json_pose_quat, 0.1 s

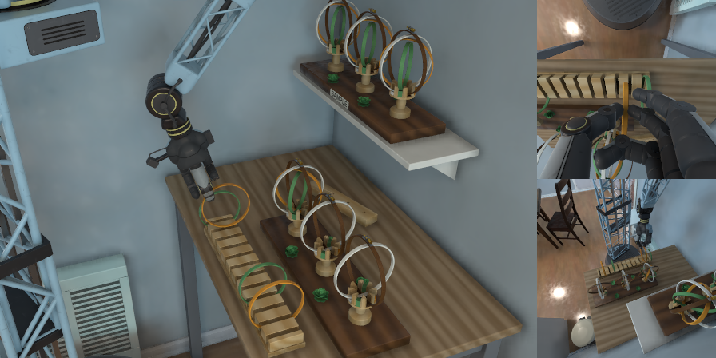R 389 -120 175, 26 -14 -96, 45 89 0, 5, tips 0 -17 176, 30 18 178, 0 11 177, -30 -25 119. Base. Camera -366 -1114 949, 60 61 -51, 71 -70 0
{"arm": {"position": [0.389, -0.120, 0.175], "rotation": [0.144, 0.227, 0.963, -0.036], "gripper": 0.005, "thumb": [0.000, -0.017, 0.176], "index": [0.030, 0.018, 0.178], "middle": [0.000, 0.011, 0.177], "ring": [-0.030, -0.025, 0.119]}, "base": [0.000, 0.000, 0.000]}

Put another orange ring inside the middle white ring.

{"arm": {"position": [0.397, -0.148, 0.183], "rotation": [0.154, 0.289, 0.944, -0.049], "gripper": 0.000, "thumb": [0.000, -0.010, 0.174], "index": [0.030, 0.018, 0.179], "middle": [0.000, 0.003, 0.174]}}
